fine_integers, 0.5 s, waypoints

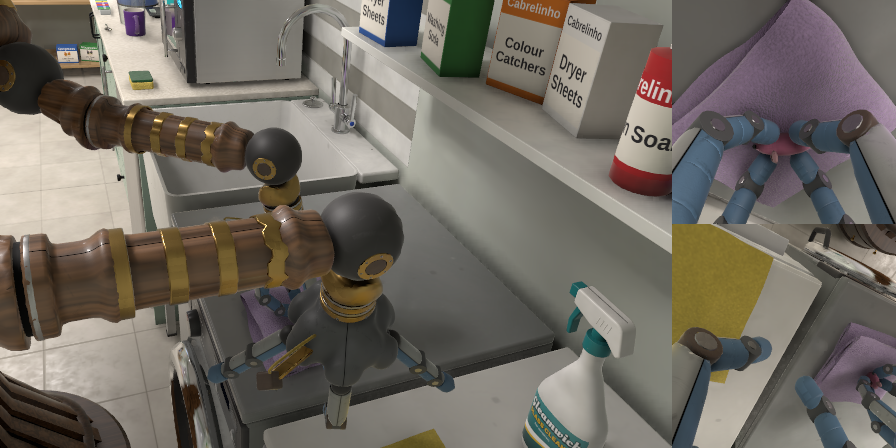R 539 -560 972, 8 26 -96, 34 90 27, 39, tips 0 -30 179, 144 0 160, 0 29 179, -144 0 160. L 595 -306 892, 19 -3 -98, -8 100 -5, 26, tips 0 20 177, 20 0 176, -1 -25 177, -22 0 176. Camera 290 -1056 1540, 37 78 -51, 92 -38 8
53942,-56010,97165,5559,30253,4238,3943,0,-2968,17862,14365,11,15973,25,2935,17886,-14378,3,15960,59488,-30579,89209,-1187,29486,-584,2598,0,2021,17672,1994,47,17595,-124,-2537,17709,-2216,-18,17607

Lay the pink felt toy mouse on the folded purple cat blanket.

53981,-55996,97150,5559,30255,4239,3921,0,-2927,17880,14624,11,15724,25,2951,17893,-14702,3,15641,59478,-30585,89403,-1189,29488,-590,2979,0,2218,17616,2224,63,17556,-141,-2780,17648,-2358,-31,17639
